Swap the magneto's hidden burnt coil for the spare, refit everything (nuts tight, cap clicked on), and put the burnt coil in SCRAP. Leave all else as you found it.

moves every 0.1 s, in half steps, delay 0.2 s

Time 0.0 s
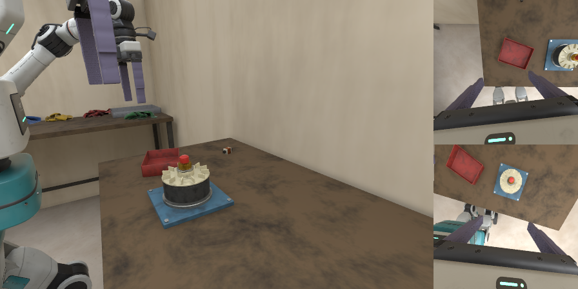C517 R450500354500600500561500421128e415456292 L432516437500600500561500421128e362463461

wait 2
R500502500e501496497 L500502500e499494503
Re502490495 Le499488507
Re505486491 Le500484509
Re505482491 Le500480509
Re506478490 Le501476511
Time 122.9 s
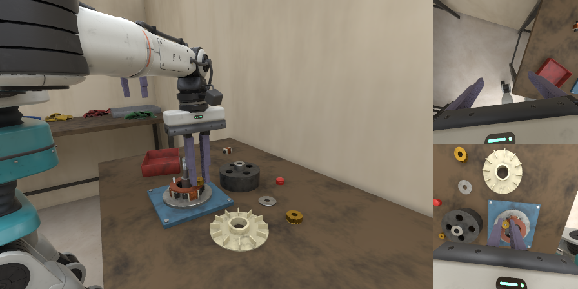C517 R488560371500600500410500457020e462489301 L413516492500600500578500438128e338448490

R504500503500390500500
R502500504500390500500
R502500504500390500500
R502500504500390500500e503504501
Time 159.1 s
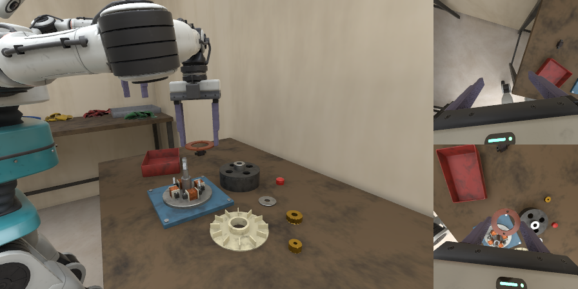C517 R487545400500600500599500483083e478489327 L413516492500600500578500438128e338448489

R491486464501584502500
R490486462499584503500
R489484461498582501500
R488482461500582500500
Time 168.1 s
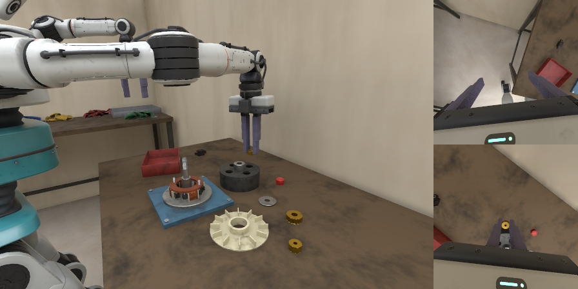C517 R525556417501600500579500439021e483491355 L413516493500600500578500438128e338448489

R420466442499518503500
R418472438499518503500
R419472440499518503500
R417472441499520503500
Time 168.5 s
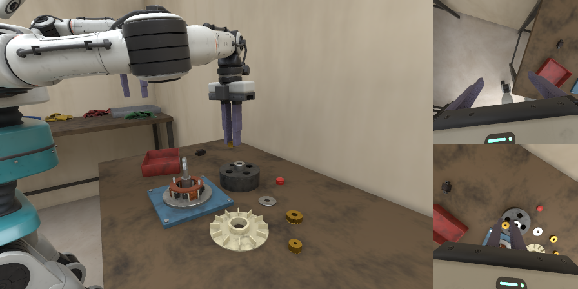C517 R508547404501600500571500430021e481489337 L413516492500600500578500438128e338448489

R417472441499520503500
R418472438499518503500
R418472438499516503500
R419482440499514503500
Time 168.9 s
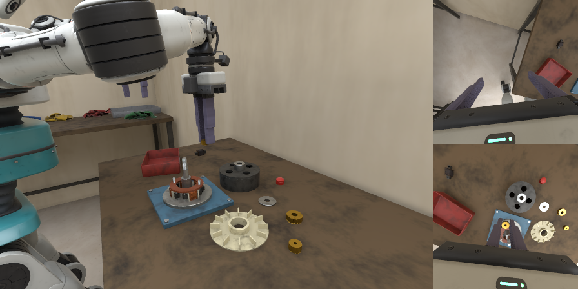C517 R491540391501600501560500420021e476488321 L413516493500600500578500438128e338448489

R424498446499512503500
R451536464499508503500
R479572484
R494578496
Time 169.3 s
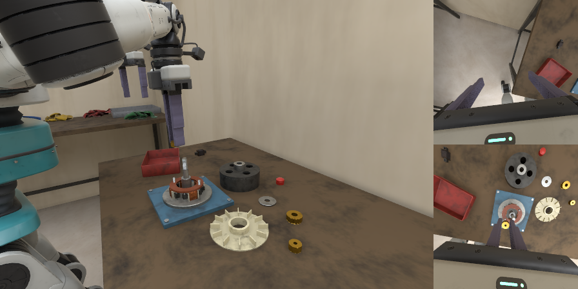C517 R474538379501600501552500415021e467489307 L413516492500600500578500438128e338448489

R498564501
R498544501
R500528500
R502514499
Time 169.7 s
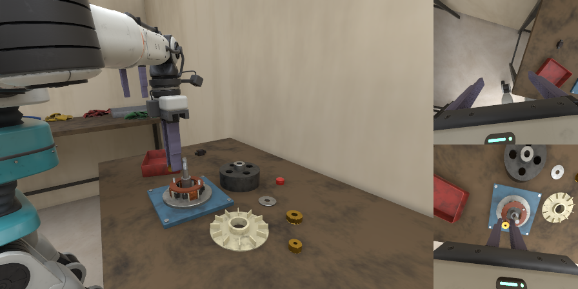C517 R473554378500600500552500414021e464489303 L413516493500600500578500438128e338448489

hold
hold
hold
hold
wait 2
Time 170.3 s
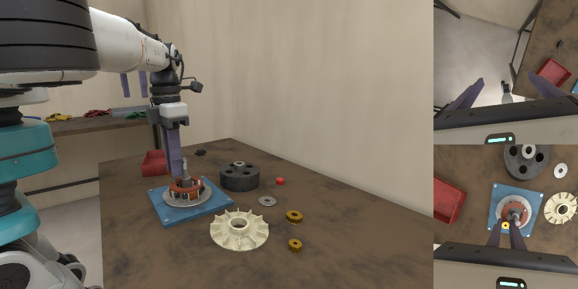C517 R473556378500600500552500414021e464489303 L413516492500600500578500438128e338448489

hold
R501502502
R501506502
R501510502
R500512500
R500512500
R500514500
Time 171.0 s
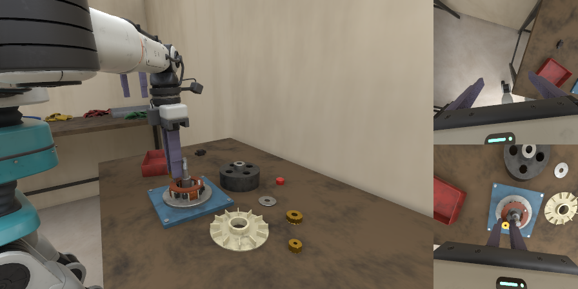C517 R473557378500600500552500414021e464489303 L413516492500600500578500438128e338448489

R502500499500500500500
R500500500501500502500
hold
hold
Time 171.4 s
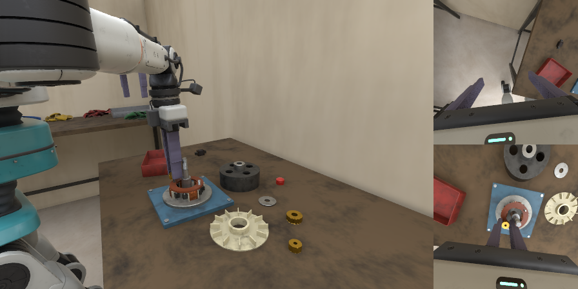C517 R473557378501600500552499414021e464489303 L413516493500600500578500438128e338448489

hold
hold
R500502500
R500504500
hold
R500506500
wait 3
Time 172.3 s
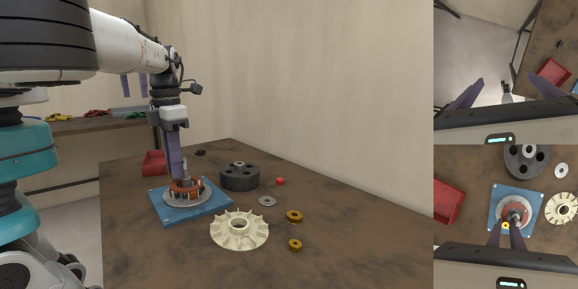C517 R473558378501600500552500414021e464489303 L413516492500600500578500438128e338448489

hold
R501506502
R502506499
R501506497
hold
R499506498499500503500
hold
R496508497
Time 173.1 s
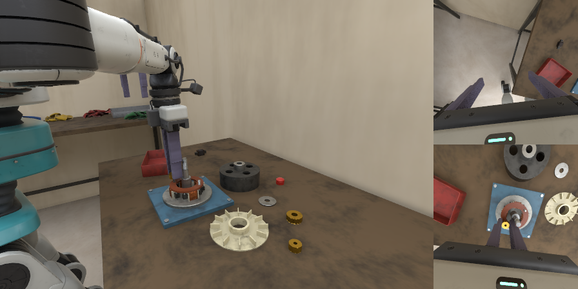C517 R473558378501600500552500414021e464489303 L413516493500600500578500438128e338448489

R497506499
R498506501
hold
R499506503
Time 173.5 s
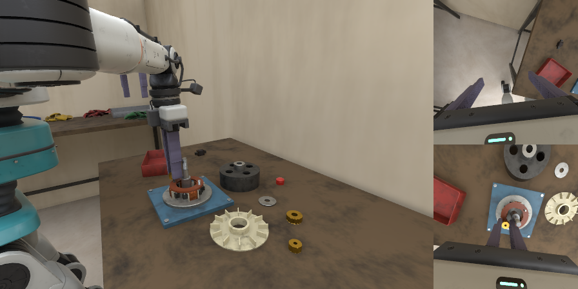C517 R473558378501600500552500414021e464489303 L413516493500600500578500438128e338448489

hold
R501506502
R504506503
hold
R505506502
R506506499
R508506498
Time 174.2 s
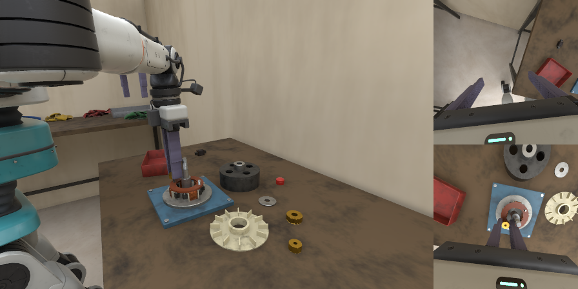C517 R473558378500600499551499414021e464489304 L412516492500600500578500438128e338448489

hold
R510506497
R509506496
R508506494
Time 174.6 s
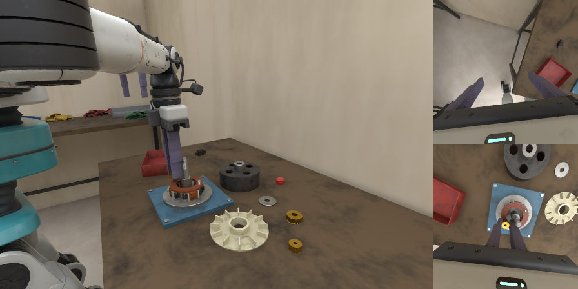C517 R473558378500600500552500414021e464489303 L412516493500600500578500438128e338448489

R504506494
R501508497500502500500
R497506499
R495506498
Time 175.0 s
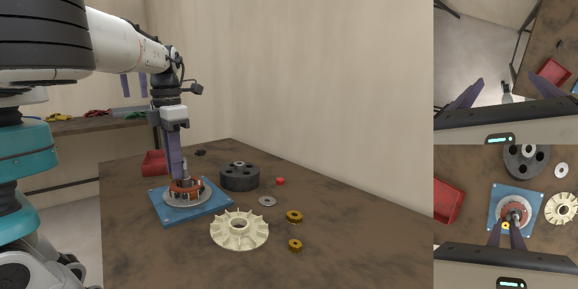C517 R473557377500600500552500414021e463489303 L413516493500600500578500438128e338448489

hold
R496508500
R496506500499498503500
R495506498
R495506498
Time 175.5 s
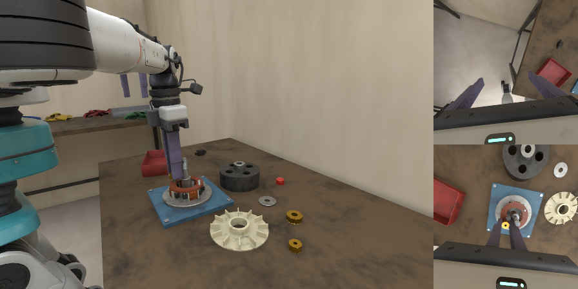C517 R473558377501600500551500414021e464489303 L413516492500600500578500438128e338448489

R493506499
R491506500
R489508501
hold
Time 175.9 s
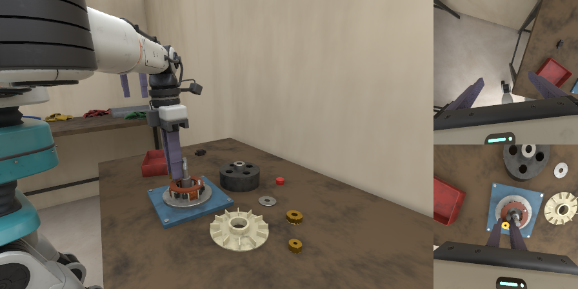C517 R473558378501600500552500414021e464489303 L413516492500600500578500438128e338448489

R494506501
R496506504
hold
R498506505
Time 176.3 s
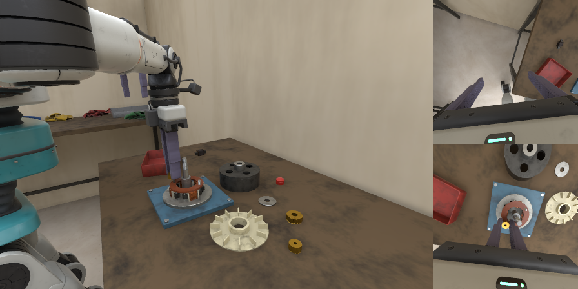C517 R472558378501600500552499414021e464489303 L413516492500600500578500438128e338448489

R501506506
R503506505
R506506504
R506506504
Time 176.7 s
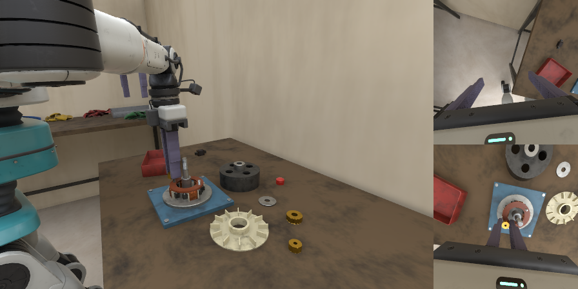C517 R472558378500600500552500414021e465489304 L413516492500600500578500438128e338448489

R508506503
R510506502
R511506499
R513506500
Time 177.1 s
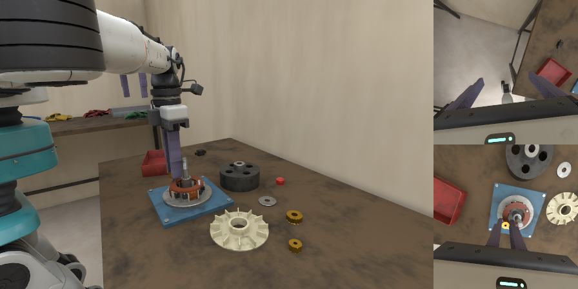C517 R472558379499600500552500414021e465489304 L412516492500600500578500438128e338448489

R517506498
hold
R513506498501502497500
R508506498501504497500
R504506500499504498500
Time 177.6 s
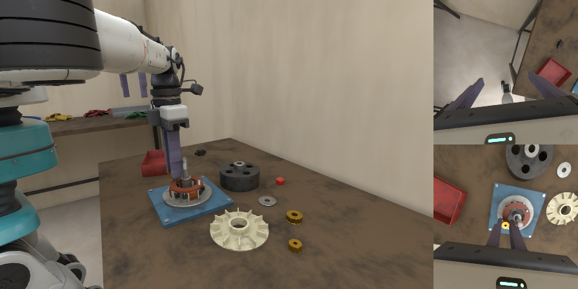C517 R472558379499600500552500414021e465489304 L412516493500600500578500438128e338448489

R500506500499504498500
R496506500
hold
R496506500
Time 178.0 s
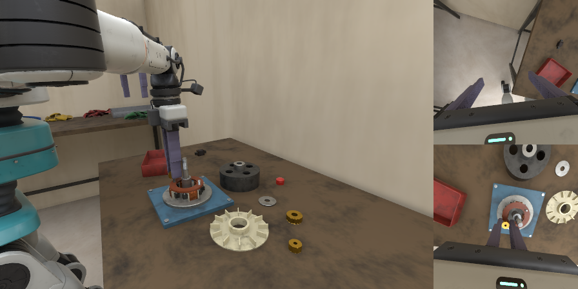C517 R472558379500600500549499413021e465489304 L413516492500600500578500438128e338448489

hold
hold
R497506499
R498506496
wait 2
R499506494
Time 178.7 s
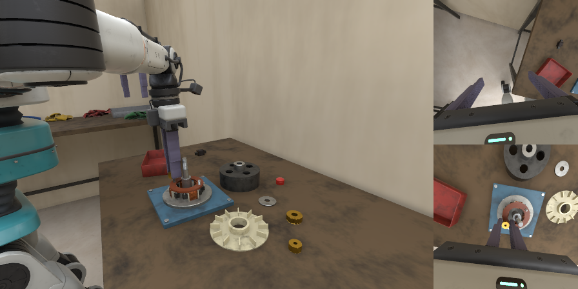C517 R472558379501600500549500413021e465489304 L413516493500600500578500438128e338448489

R500506491
R499506489
hold
hold
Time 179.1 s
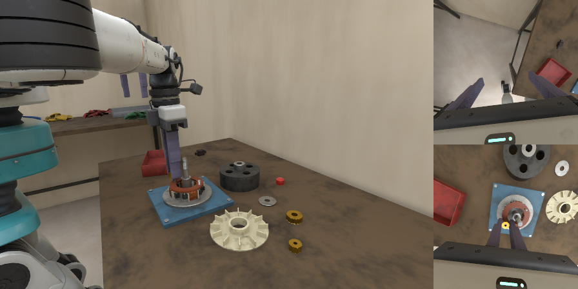C517 R472558378500600500549500413021e464489303 L413516493500600500578500438128e338448489

R498508496
R497508495
R496506496
R494506496
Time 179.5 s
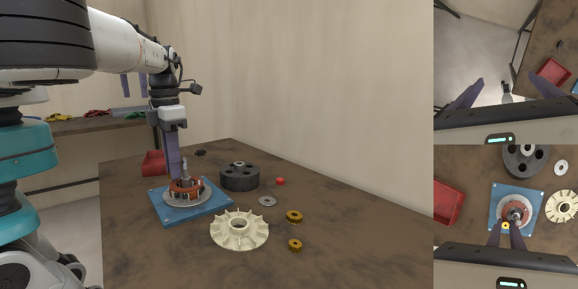C517 R472558378501600500549500413021e464489303 L413516493500600500578500438128e338448489

R494506496
R492508497
R491506500
R491506500
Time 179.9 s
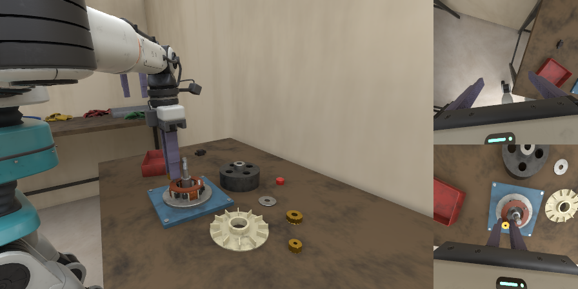C517 R472558377501600500549500413021e463488303 L413516493500600500578500438128e338448489

R494506501
R495508503
R496506504
R496506506
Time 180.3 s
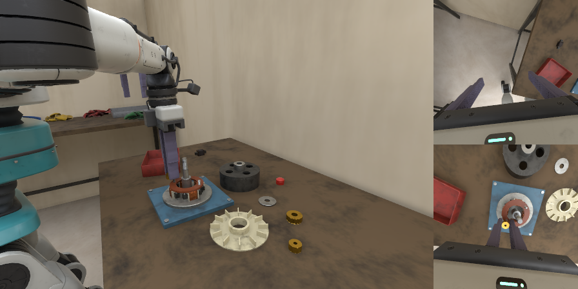C517 R471558377501600500549499413021e464489303 L413516492500600500578500438128e338448489

R496506506
R499506507
R500506504
hold
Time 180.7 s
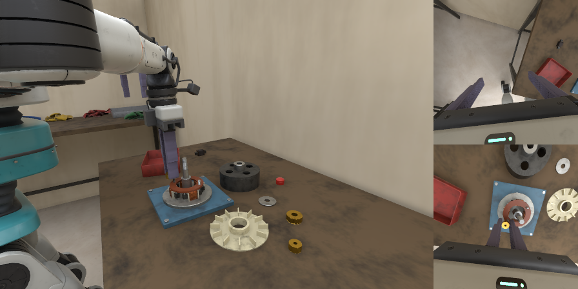C517 R470558378501600499549499413021e465489304 L413516492500600500578500438128e338448489

hold
R501500502
R501498502503500501500
hold
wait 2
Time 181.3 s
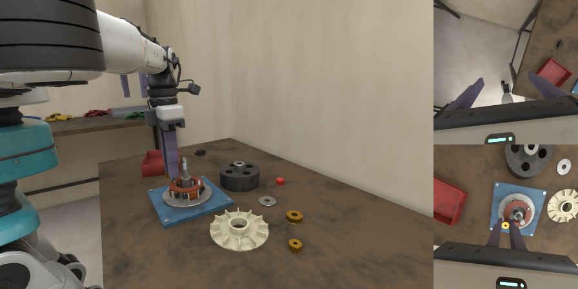C517 R471557379500600500549500413021e465489304 L413516493500600500578500438128e338448489

hold
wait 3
R500478500
R500454500501498502500
R499438498501488502500
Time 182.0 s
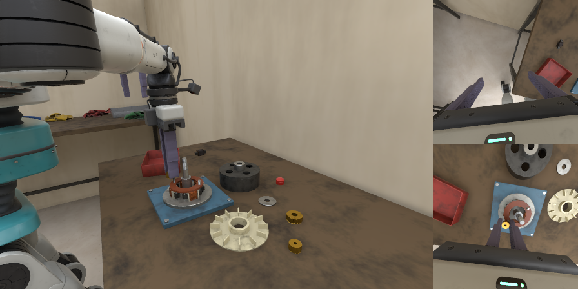C517 R471557379500600500549500413021e464489304 L413516492500600500578500438128e338448489

R500436496500472500500
R501456497498446501500
R499480498498424501500
R499492498500416500500
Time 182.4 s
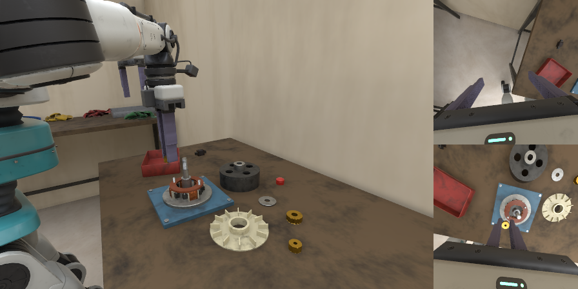C517 R470545378500600501558501419021e464488303 L413516492500600500578500438128e338448489

R499494498500414500500
R499496498500412500500
R502496499500412500500
R502494499499414498500
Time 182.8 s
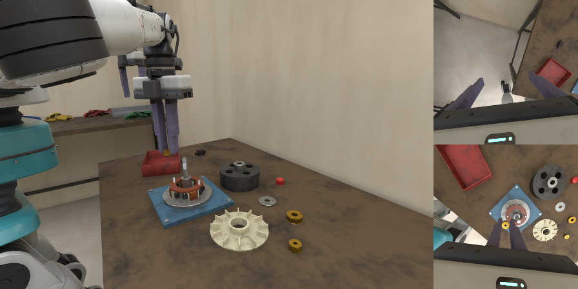C517 R470542378499600500594501467021e465488304 L413516492500600500578500438128e338448489

R499494498500414500500
R499496498500412500500
R501496497500412500500
R499494498500412500500
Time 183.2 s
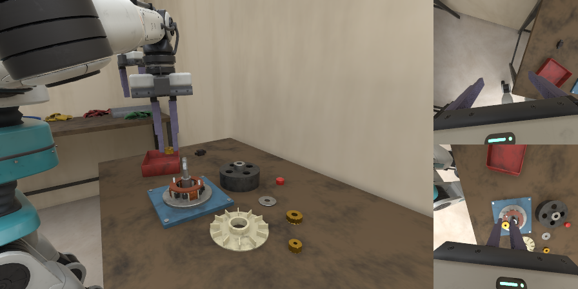C517 R470541378499600499595501532021e465488305 L413516492500600500578500438128e338448489

R500494500500414500500
R502494499500414500500
R501494497500412500500
R499494498500412500500
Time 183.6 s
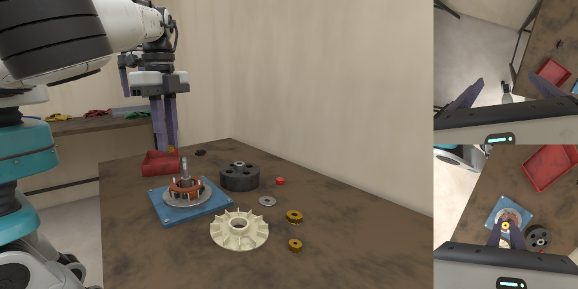C517 R470540377500600499555501584021e465488305 L413516492500600500578500438128e338448489

R499496498500412500500e501504497
R501496497500412500500
R501502497500418500500
R499530498501444502500
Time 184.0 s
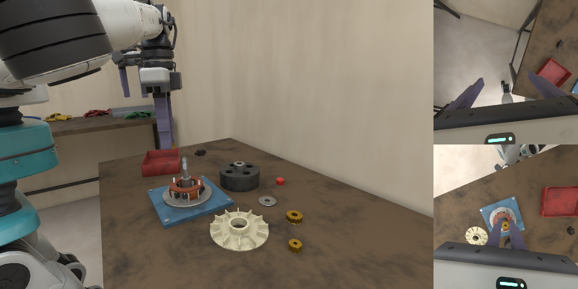C517 R470538377500600499491501600021e465488305 L413516493500600500578500438128e338448489

R500560500501470502500
R502570499500488500500e490506489 Le501500502
R501564497
R500546500
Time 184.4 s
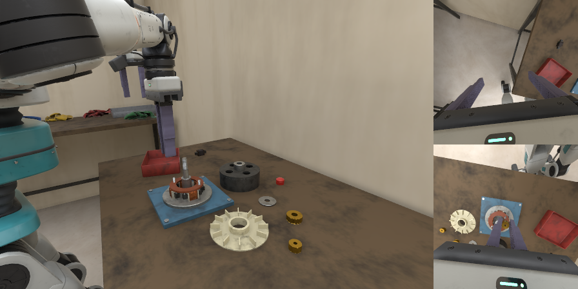C517 R471545377500600499449501586021e464488303 L413516492500600500578500438128e338448489

R498530501502500499500
R500514500
hold
R500500500
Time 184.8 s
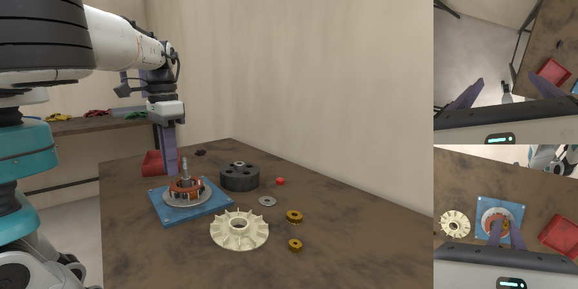C517 R471556377500600499448501586021e463489302 L413516492500600500578500438128e338448489

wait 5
R501502502
R501506502
R500508500
R500510500
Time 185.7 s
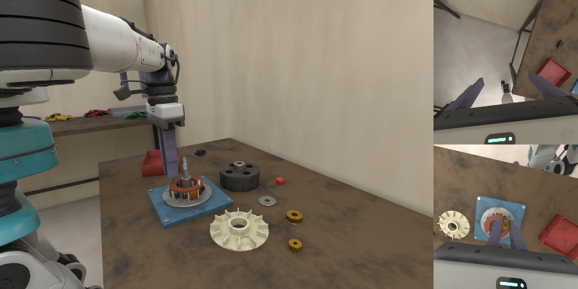C517 R471556377501600500448501586021e463489302 L413516492500600500578500438128e338448489

R500510500
R500512500
R500510500
hold
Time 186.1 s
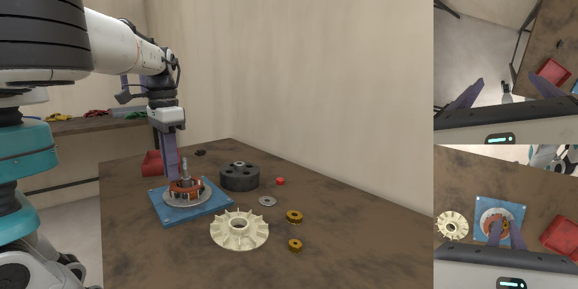C517 R471559377501600500448501586021e463489302 L413516492500600500578500438128e338448489

hold
R499502503500546500500
R497502504500592500500
R500502504500608500500
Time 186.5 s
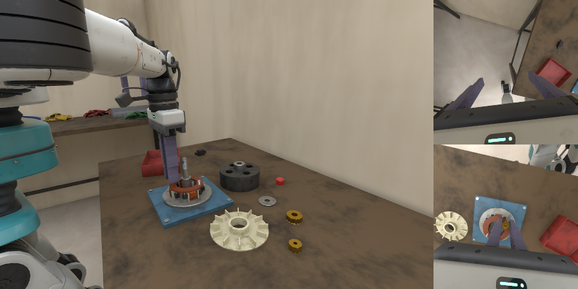C517 R471560377500600500448500586021e463489302 L413516492500600500578500438128e338448489

R500502504500610500500
R500502504500610500500
R502502504500610500500
R502502504500610500500
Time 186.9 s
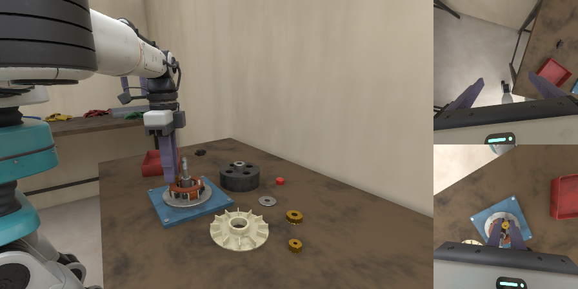C517 R471560378500600500521500598021e464488303 L413516493500600500578500438128e338448489

R502502504500602500510
R501502502500562500507
R500502500500514500500
R497502499500456500500
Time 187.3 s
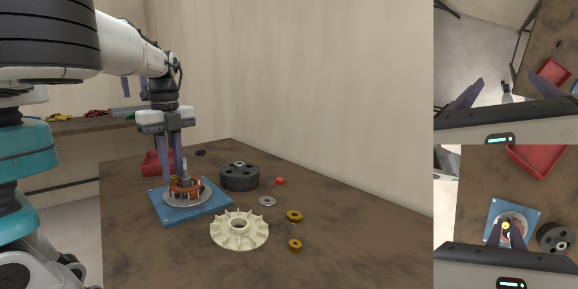C517 R471560378500600500585500552021e465488304 L413516492500600500578500438128e338448489

R496500497500412500500
R498498496500394500500e498504496
R500500496500390500500
R500500496500390500500
